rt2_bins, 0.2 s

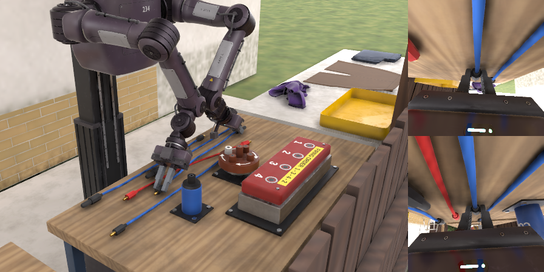R 392 -209 877, 13 -72 -68, 99 17 1, 17. L 359 294 877, 5 73 -68, -100 7 -1, 20. Base. Camera 1112 -1008 1534, -52 74 -42, 82 58 1

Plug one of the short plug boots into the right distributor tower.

0 128 130 138 147 126 121 255 128 126 137 109 125 134 254 128 128 128
